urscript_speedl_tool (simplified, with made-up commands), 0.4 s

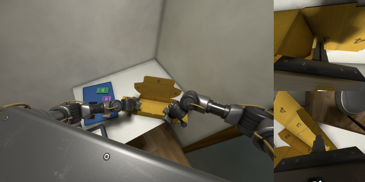R 193 733 290, -7 97 22, -58 14 -80, 0. L 5 806 439, 32 79 52, -86 1 51, 2. Base. Head 18 56. Camera 826, 0 83 56, 100 0 0

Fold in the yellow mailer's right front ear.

right: speedl(in_tool([0.065, -0.011, -0.010, 0.26, -0.23, 0.60]), a=5)
right: rq_move(255)
left: speedl(in_tool([0.000, 0.000, 0.000, 0.00, 0.00, 0.00]), a=5)
left: rq_move(255)
set_base([0.000, 0.000, 0.000])
set_head([0.00, 0.00])
